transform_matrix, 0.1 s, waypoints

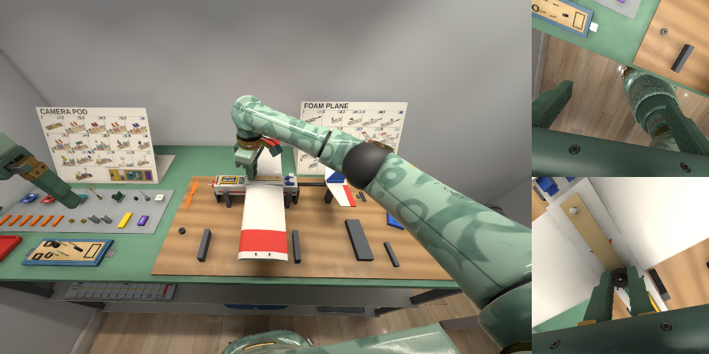R 561 -23 152, 0 0 -100, -89 45 0, 18. L 365 342 330, 0 0 -100, 0 -100 0, 110. Base. Head -8 46. Camera 149 -11 565, 69 -10 -72, -14 -99 0
right matrix: -0.453 -0.892 0.003 0.561 -0.892 0.453 0.004 -0.023 -0.004 -0.001 -1.000 0.152; gripper: 0.018
left matrix: 1.000 0.004 0.001 0.365 0.004 -1.000 -0.004 0.342 0.001 0.004 -1.000 0.330; gripper: 0.110
base: 0.000 0.000 0.000
head: -0.138 0.805

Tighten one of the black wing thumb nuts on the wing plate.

right matrix: -0.460 -0.888 0.002 0.561 -0.888 0.460 0.002 -0.024 -0.003 -0.001 -1.000 0.152; gripper: 0.014
left matrix: 1.000 0.004 0.006 0.365 0.004 -1.000 -0.003 0.342 0.006 0.003 -1.000 0.330
base: 0.000 0.000 0.001
